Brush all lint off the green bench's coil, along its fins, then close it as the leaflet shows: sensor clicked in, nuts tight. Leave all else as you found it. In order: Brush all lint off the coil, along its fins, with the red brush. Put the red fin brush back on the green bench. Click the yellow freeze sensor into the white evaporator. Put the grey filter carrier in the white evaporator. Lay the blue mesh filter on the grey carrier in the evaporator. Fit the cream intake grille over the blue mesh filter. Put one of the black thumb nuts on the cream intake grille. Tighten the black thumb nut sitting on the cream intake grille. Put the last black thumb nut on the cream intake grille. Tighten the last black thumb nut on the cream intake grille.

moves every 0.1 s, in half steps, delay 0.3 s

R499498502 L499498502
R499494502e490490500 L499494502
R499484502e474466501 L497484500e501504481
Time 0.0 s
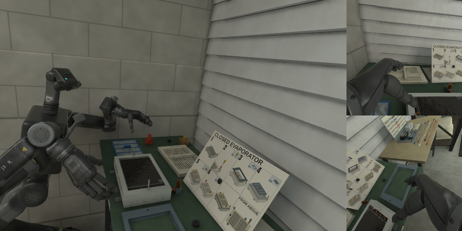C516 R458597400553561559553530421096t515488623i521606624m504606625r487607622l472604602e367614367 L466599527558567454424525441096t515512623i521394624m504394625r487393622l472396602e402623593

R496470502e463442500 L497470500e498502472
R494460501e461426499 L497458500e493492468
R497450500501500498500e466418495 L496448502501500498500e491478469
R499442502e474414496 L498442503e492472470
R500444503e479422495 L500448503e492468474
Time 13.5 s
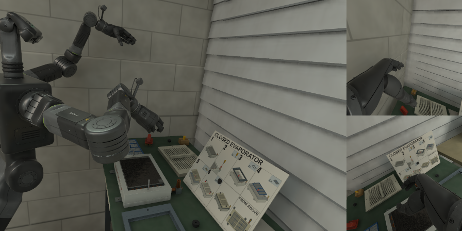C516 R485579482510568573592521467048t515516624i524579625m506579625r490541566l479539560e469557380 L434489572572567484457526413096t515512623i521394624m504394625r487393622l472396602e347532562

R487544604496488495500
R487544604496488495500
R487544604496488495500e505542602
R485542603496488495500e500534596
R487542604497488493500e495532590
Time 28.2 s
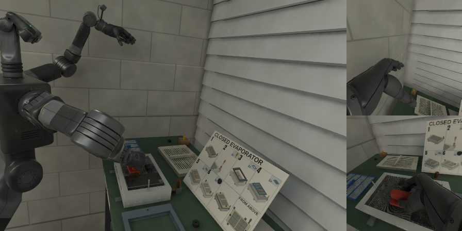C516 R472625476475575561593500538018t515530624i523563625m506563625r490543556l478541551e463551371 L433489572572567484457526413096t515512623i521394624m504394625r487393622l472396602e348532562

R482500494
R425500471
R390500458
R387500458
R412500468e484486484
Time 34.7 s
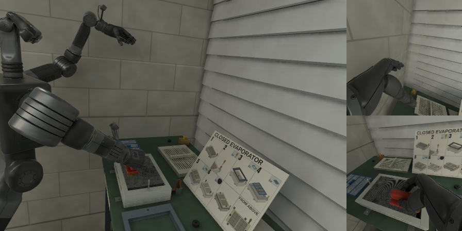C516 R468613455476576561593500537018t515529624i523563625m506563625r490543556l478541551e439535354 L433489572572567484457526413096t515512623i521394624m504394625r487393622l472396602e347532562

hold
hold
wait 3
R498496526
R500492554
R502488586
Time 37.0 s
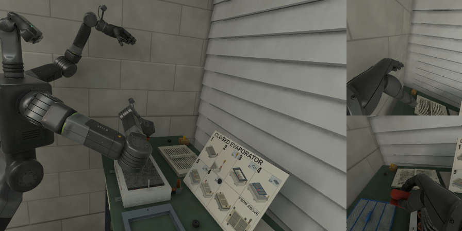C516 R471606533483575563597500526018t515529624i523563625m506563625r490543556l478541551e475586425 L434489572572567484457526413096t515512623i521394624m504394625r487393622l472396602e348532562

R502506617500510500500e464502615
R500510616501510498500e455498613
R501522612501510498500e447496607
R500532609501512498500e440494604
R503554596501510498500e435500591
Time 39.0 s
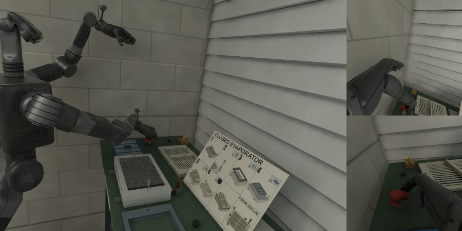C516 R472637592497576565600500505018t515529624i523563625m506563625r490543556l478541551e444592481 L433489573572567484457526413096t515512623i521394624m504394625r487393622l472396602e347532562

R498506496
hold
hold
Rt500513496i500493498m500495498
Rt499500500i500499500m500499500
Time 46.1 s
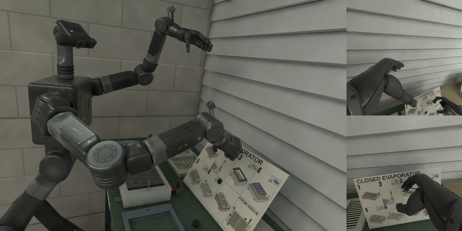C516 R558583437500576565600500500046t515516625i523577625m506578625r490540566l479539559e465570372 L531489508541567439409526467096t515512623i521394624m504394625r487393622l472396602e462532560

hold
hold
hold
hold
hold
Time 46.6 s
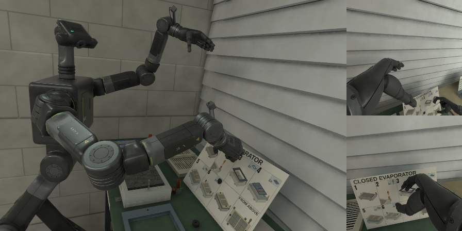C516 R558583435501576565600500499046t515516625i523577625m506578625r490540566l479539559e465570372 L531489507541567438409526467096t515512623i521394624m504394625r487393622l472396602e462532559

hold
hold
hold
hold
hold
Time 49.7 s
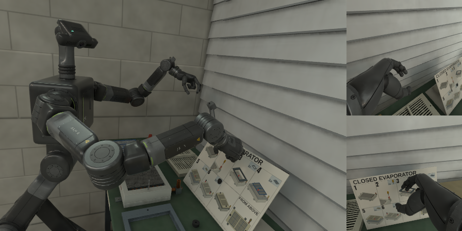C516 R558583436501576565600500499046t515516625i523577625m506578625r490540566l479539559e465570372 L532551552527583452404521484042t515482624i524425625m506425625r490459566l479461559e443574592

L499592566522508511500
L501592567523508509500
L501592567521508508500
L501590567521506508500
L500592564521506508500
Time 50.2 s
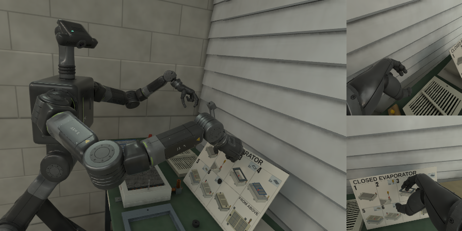C516 R558583436501576565600500499046t515516625i523577625m506578625r490540566l479539559e465570372 L532576570516593466401515495044t515482624i524424625m506424625r490459566l479461559e436579596

L500592564521506508500
L499592566521506508500
L499590566521504508500
L500590564520504507500
L500586562518504506500
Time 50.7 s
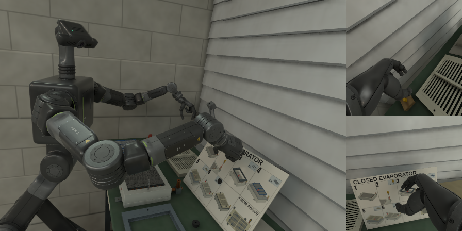C516 R558583436501576565600500499046t515516625i523577625m506578625r490540566l479539559e465570372 L533600588507598483400508504044t515482624i524424625m506424625r490459566l479461559e432583597

L499570549514502505500
L498550533509502504500
L500526520
L499512512503500500500
hold
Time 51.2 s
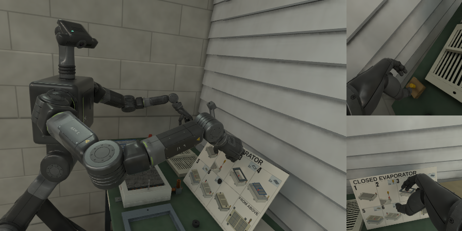C516 R558583436501576565600500499046t515516625i523577625m506578625r490540566l479539559e465570372 L533622603501600498400501507044t515482624i524424625m506424625r490459566l479461559e433586595

hold
hold
hold
hold
L495496496
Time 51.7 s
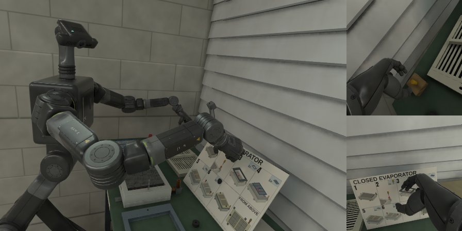C516 R558583436501576565600500499046t515516625i523577625m506578625r490540566l479539559e465570372 L533625606500600500400500508044t515482624i524424625m506424625r490459566l479461559e433586595

hold
L495496496
hold
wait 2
L498512499t500495500i500505500m500505500
L498528499
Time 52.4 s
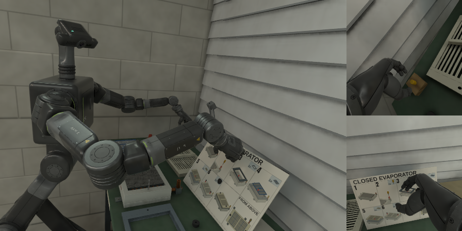C516 R558583436501576565600500499046t515516625i523577625m506578625r490540566l479539559e465570372 L532624605500600500400500508044t515482624i524424625m506424625r490459566l479461559e433586595

L497544500t500495500i500505500m500505500
L499546502t500496500i500505500m500505500
L498544499502500501500t500497500i500505500m500505500
L498532499t500497500i500505500m500505500
L498518499t500497500i500505500m500505500
Lt500497500i500505500m500505500
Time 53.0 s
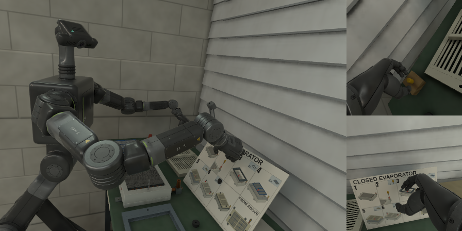C516 R558583436501576565600500499046t515516625i523577625m506578625r490540566l479539559e465570372 L532633605500600499400500508031t515476624i524431625m506431625r490459566l479461559e433590593

L498498499t500496500i500505500m500505500
Lt500496500i500505500m500505500
Lt500496500i500505500m500505500
Lt500496500i500506500m500505500
Lt500496500i500501500m500505500
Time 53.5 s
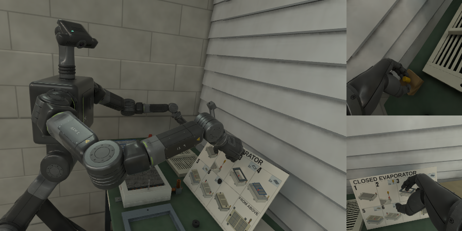C516 R558583436501576565600500499046t515516625i523577625m506578625r490540566l479539559e465570372 L533637605500600500400500508018t515472624i524438626m506439625r490459566l479461559e433590592

Lt500496500m500505500
Lt500499499i500503499m500501499
L497486500t500492498i499508498m500504498r500500498l500500499
L497464500t501486495i498510497m500506496r500500497l501500497
L497442490501502498500t501484495m500507496
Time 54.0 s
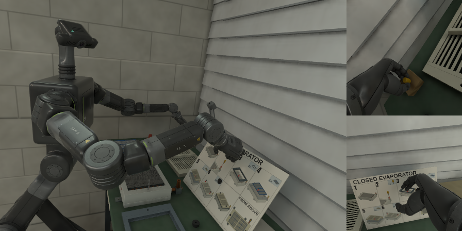C516 R558583436501576565600500499046t515516625i523577625m506578625r490540566l479539559e465570372 L533637605500600500400500508010t515468625i524441626m506444626r490459566l479461559e433590592

L495430472500504500500r500500497l501499497e497478515
L494434444500508500500r500500497l500500498e496484512
L490446414500510500500t502485495i499508497m499507497l500500498e495494506
L487462395500512500500t502484495r500500497l500500498
L487472385497512500500t502482494i498510497m499509496l500499498
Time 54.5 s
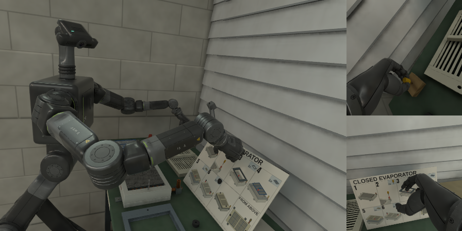C516 R558583436501576565600500499046t515516625i523577625m506578625r490540566l479539559e465570372 L532628603500600501400500509008t515467624i524444626m506445625r490459563l479461556e432588595

L488478383497514500500t502480493i497511496r500499497l500499498
L487480385500514500500m500510495r500499497l500499498
L487482387500514500500i497512495l500499498
L487484387500514500500r500499498
L487484385500514500500l500499499
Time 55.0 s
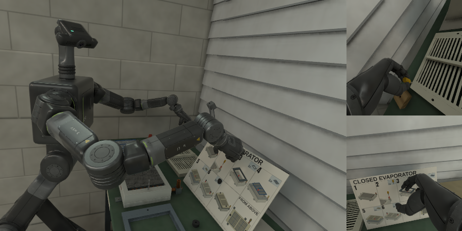C516 R558583436501576565600500499046t515516625i523577625m506578625r490540566l479539559e465570372 L530618575500600500402500520007t515466624i524444626m506445625r490459559l479459553e432589594

L487484382499514502500
L489484386499514502500r499499499
L487484385498514499500
L487488385498516499500
L486488386500516500500
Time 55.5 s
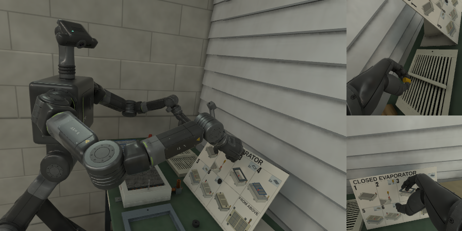C516 R558583436501576565600500499046t515516625i523577625m506578625r490540566l479539559e465570372 L527614546500600500405499532007t515466624i524444626m507445625r490458556l478458551e440592586

L486488386500514500500e542498449
L486488386500514500500
L487490385500514500500
L487490385498514499500
L487494385498514499500t503479493
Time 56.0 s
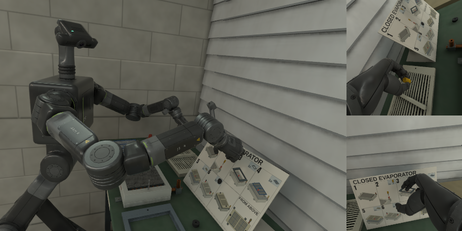C516 R558583436501576565600500499046t515516625i523577625m506578625r490540566l479539559e465570372 L524612516500600500410500544007t515466624i524444626m507445625r490457556l478458551e449593573

L486494386498514499500
L486496389500512500500
L486500389500512500500
L487512392500512500500
L487528405498510499500
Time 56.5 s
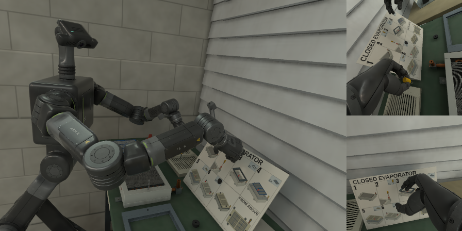C516 R558583435501576565600500499046t515516625i523577625m506578625r490540566l479539559e465570372 L522610486500600500416500555007t516466624i524444626m507445625r490457556l478458551e458593555

L490540431498508499500
L495542469
L496534495
L498520503
L498508503
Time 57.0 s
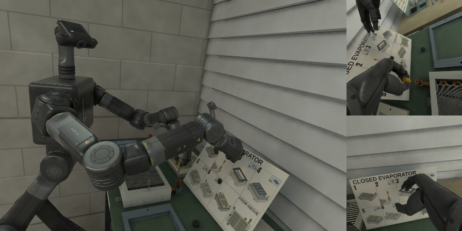C516 R558583435501576565600500499046t515516625i523577625m506578625r490540566l479539559e465570372 L520617463500600501421500562007t516466624i524444626m507445625r490457556l478458551e460594541

hold
hold
hold
hold
L498498503
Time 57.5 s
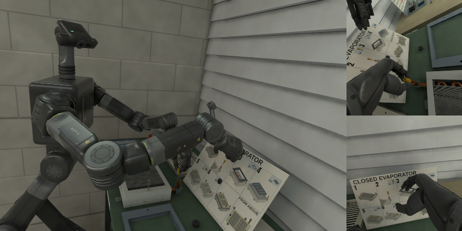C516 R558583436501576565600500499046t515516625i523577625m506578625r490540566l479539559e465570372 L520621463500600500421500562007t516466624i524444626m507445625r490457556l478458551e459596541

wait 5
L498498503
hold
hold
hold
hold
L499502502501500498500
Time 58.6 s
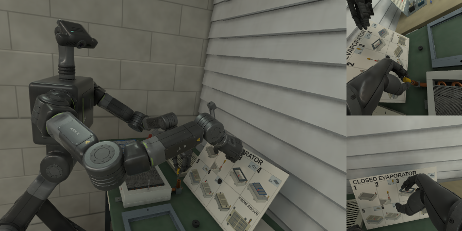C516 R558583436501576565600500499046t515516625i523577625m506578625r490540566l479539559e465570372 L520621463500600500421500562007t516466624i524444626m507445625r490457556l478458551e459596541

L502504501501500496500
L502506501
L502506501500500497500
L500508503
L499508502
L498506503
L498504503
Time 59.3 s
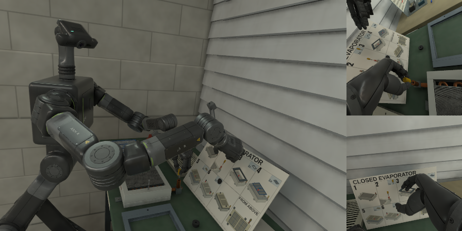C516 R558583436501576565600500499046t515516625i523577625m506578625r490540566l479539559e465570372 L521623463502600501421502562007t516466624i524444626m507445625r490457556l478458551e458597541

hold
hold
hold
L499510502t503471487i496517493m498514492
L497522500t503467484i496519492m498516491
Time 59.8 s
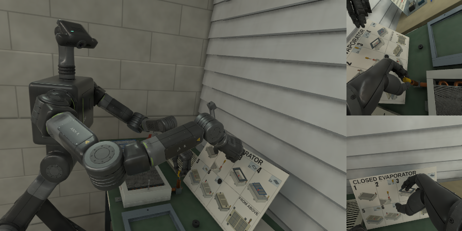C516 R558583435501576565600500499046t515516625i523577625m506578625r490540566l479539559e465570372 L521625463502600500421502562007t516466624i524443626m507445625r490457556l478458551e458598541

L497528500501500498500t504466483i496521491
L498524503t503475489i495520492m502504499
L496528502i494522491m499501501r500499500
L500526500t498471486i497527488m500497502
L498526499t498468483i494527487m500499500e497502500
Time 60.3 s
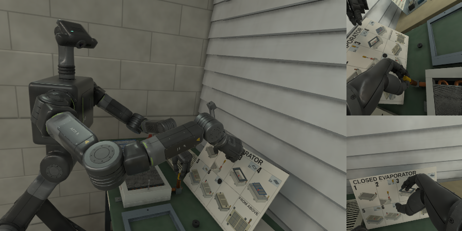C516 R558583436501576565600500499046t515516625i523577625m506578625r490540566l479539559e465570372 L520629463503600501421502562000t520463623i522440627m506456620r490457556l478458551e457600541

L497532500t502468484i494522490m500507495
L499532502
Lm500507496
hold
L502528501
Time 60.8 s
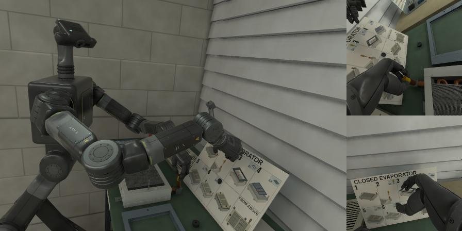C516 R557583436501576565600500499046t515516625i523577625m506578625r490540566l479539559e465570372 L520631463504600500421503562000t515463623i526444626m504456620r490457556l478458551e456600542

hold
L502524501
L502516501
L502508501
L502500501
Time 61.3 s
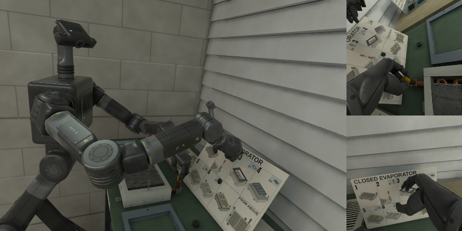C516 R557583436501576565600500499046t515516625i523577625m506578625r490540566l479539559e465570372 L520631463504600500421503562000t514463623i526444626m505456620r490457556l478458551e456600542

L500498500
L500498500
hold
hold
L500494500
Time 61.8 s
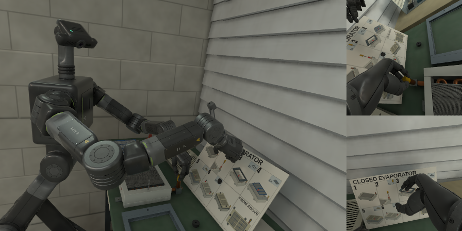C516 R558583436501576565600500499046t515516625i523577625m506578625r490540566l479539559e465570372 L520630463503600501421502562000t514463623i526443626m505456620r490457556l478458551e457599542

L500492500
hold
hold
L500492500
hold
hold
L499498502500500500500
hold
hold
hold
L499498502
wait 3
Lt503477491i495515494m500505497
Lt501493498i498504499m500501499
Lt500501500i500499500m499500500
L496498499t499501500m499499500
Lt499501499i500499499m500498500
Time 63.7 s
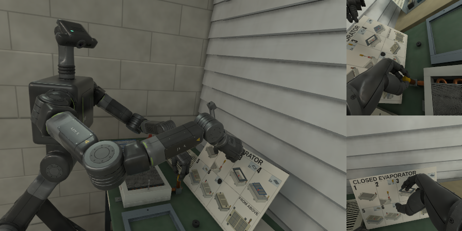C516 R558583436501576565600500499046t515516625i523577625m506578625r490540566l479539559e465570372 L520630464502600501421501562000t516463623i527442627m506455621r490457556l478458551e457599542

Lt500502499i500498499m500497500
Lt500506500i500494499m499488502r500501502l500501501
Lt500512501i498489499m499477504r500502503l501502503
Lt500514501i498486499m500473503r500502507l501502506
Lt500509501i498491500m502476502r500500504l500501503
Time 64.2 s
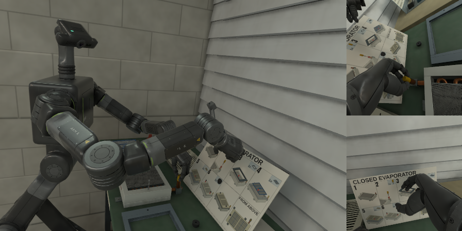C516 R558583436501576565600500499046t515516625i523577625m506578625r490540566l479539559e465570372 L520630464502600501421501562005t515466623i527439626m505454620r490457556l478458551e457599542

Li499497500m502491501r500501503l500500502
Lm502500501r500500502l500500502
Li499501500
Lr500500502
Lr500500502l501500502
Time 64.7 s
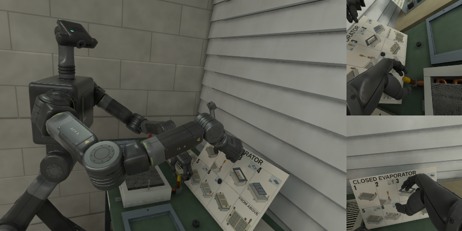C516 R558583435501576565600500499046t515516625i523577625m506578625r490540566l479539559e465570372 L520630463502600501421501562040t515480624i524426625m506423625r490459562l478460556e457599542

hold
L499492502r500501501
L500468503497500500500r500501501l500501501
L502444511496496502500
L506438544490490507500
L509446580485482511500
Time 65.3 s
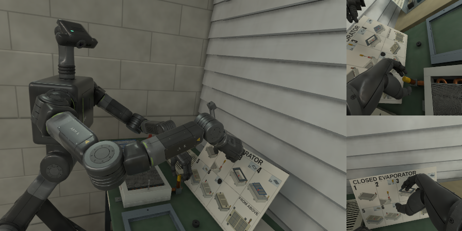C516 R558583435501576565600500499046t515516625i523577625m506578625r490540566l479539559e465570372 L520630464502600501421501562038t515480624i524427625m506427625r490459565l479460559e457599542

L510462606481478513500
L510476616478478514500
L512486620475476514500
L512490620474476516500
L512492620473476513500
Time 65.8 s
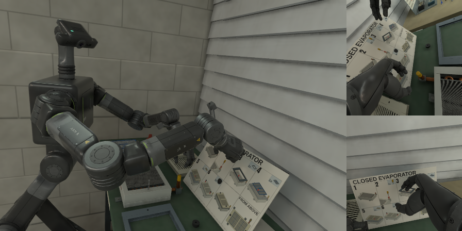C516 R558583436501576565600500499046t515516625i523577625m506578625r490540566l479539559e465570372 L522617479495599489414502551038t515480624i524427625m506427625r490460566l478461560e455598555

L511496619473476513500
L511498621473474510500
L511498619473474510500
L511498619473476507500
L509498617474478506500e461498548
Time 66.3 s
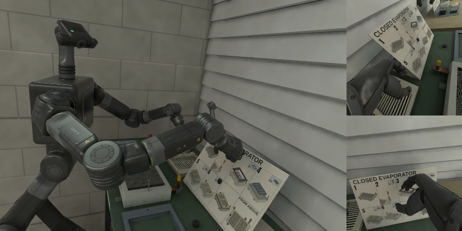C516 R558583435501576565600500499046t515516625i523577625m506578625r490540566l479539559e465570372 L525615509489593464405501531038t515480624i524427625m506427625r490460566l478461560e444601572

L509498617475478504500
L509498607478480504500
L506500588483484503500
L503498561487490501500
L501498530
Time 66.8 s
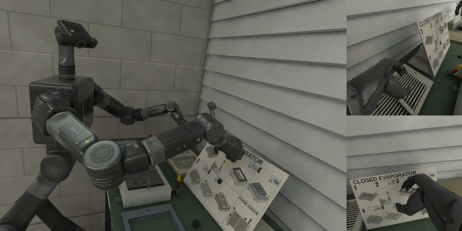C516 R558583436501576565600500499046t515516625i523577625m506578625r490540566l479539559e465570372 L529614538494581442401500511038t515480624i524427625m506427625r490460566l478461560e434601583

hold
hold
hold
hold
hold
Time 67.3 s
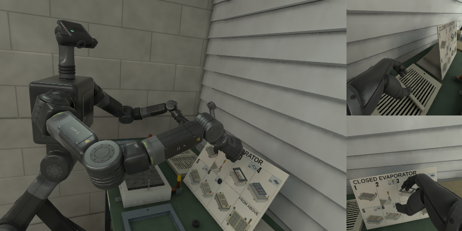C516 R558583436501576565600500499046t515516625i523577625m506578625r490540566l479539559e465570372 L530615548497576436400500505038t515480624i524427625m506427625r490460566l478461560e432601585

L498498499
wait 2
R496496499500498500500i500501500
R481496499497492500500t500494500i500507500m500506500
R465494497493484500500t500488500i500512500m500512500
R446492493491474499500
R434490489490468497500m500506500
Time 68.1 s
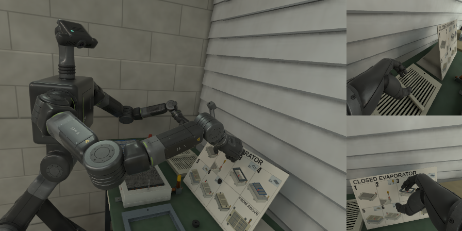C516 R558583436500576565600500500047t515516625i523577625m506578625r490540566l479539559e464570371 L530615548497577436400500505038t515480624i524427625m506427625r490460566l478461560e432601585

R427490489487464498500
R428492490487462498500
R431494493488462496500
R433496494488462496500
R433496491486462495500
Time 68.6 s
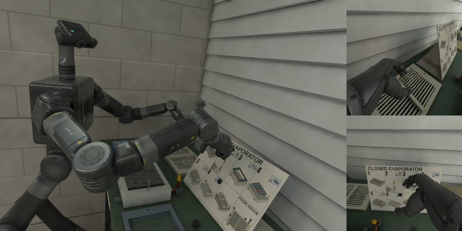C516 R542582433486582556597499525070t515504625i524589625m506589625r490540566l479539559e459569365 L530614548497577436400500505038t515480624i524427625m506427625r490460566l478461560e432601585

R434496492487462493500
R436500493489462495500
R436502493490462493500e483494486
R437506494490462493500e482494484
R437510494491464491500
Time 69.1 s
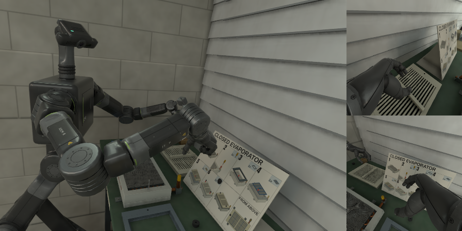C516 R525582430474588539583499555070t515504625i524589625m506589625r490540566l479539559e455568361 L530615548497577436400500505038t515480624i524427625m506427625r490460566l478461560e432601585

R440516494491464491500
R440518494491462489500
R445524495491462489500
R449530495493462490500
R452538495494462491500
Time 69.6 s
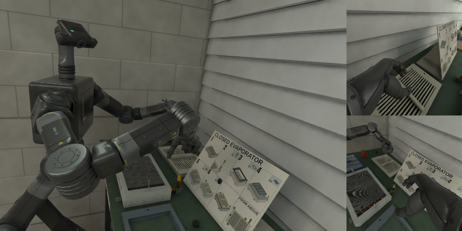C516 R510585428471593523561499579070t515504625i524589625m506589625r490540566l479539559e449568357 L530615548497577436400500505038t515480624i524427625m506427625r490460566l478461560e432601585

R455544497495462489500
R462550498497464488500
R467554498495464486500
R472558497497462488500
R476560500498462486500
